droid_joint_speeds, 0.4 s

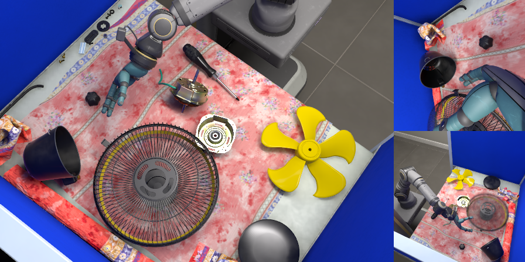R joints 65 24 -47 89 67 30 83, -17 -606 144, 39 -92 -2, -47 -18 -86, 81, tips 13 -11 103, 18 89 104, 3 90 106. Torso joints 282. Camera 365 -810 1065, -20 28 -94, 78 62 2

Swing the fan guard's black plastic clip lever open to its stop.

[-0.29, -0.41, -0.22, 0.22, -0.49, -0.03, 0.25, 0.00, 0.000, 0.000, 0.000, 0.000, 0.000, 0.000, 0.000, 0.000, 0.000, 0.000]
